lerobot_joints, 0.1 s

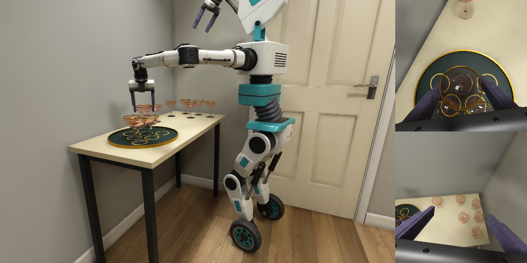R joints 144 -5 -81 51 -78 103 -123, 458 59 1384, 59 7 -80, 7 -100 -4, 128. L joints 93 80 -97 77 104 -73 -45, 482 531 906, 24 -20 -95, -63 -78 0, 89. Torso joints 346. Base. Camera -525 1229 1114, 63 -73 -28, -76 -66 0
{"right_j1.pos": 144.5, "right_j2.pos": -5.0, "right_j3.pos": -81.0, "right_j4.pos": 51.0, "right_j5.pos": -77.9, "right_j6.pos": 103.2, "right_j7.pos": -122.5, "right_grip.pos": 100, "left_j1.pos": 93.1, "left_j2.pos": 80.5, "left_j3.pos": -97.1, "left_j4.pos": 77.1, "left_j5.pos": 104.1, "left_j6.pos": -72.8, "left_j7.pos": -44.7, "left_grip.pos": 70, "t1.pos": 346.2, "forward.pos": 0.0, "left.pos": 0.0, "turn_left.pos": 0.0}

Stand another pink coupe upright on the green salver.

{"right_j1.pos": 144.5, "right_j2.pos": -5.0, "right_j3.pos": -81.0, "right_j4.pos": 51.1, "right_j5.pos": -77.9, "right_j6.pos": 103.2, "right_j7.pos": -122.5, "right_grip.pos": 100, "left_j1.pos": 90.5, "left_j2.pos": 80.4, "left_j3.pos": -97.8, "left_j4.pos": 76.9, "left_j5.pos": 104.7, "left_j6.pos": -69.8, "left_j7.pos": -45.5, "left_grip.pos": 65, "t1.pos": 346.2, "forward.pos": 0.1, "left.pos": 0.0, "turn_left.pos": 0.0}
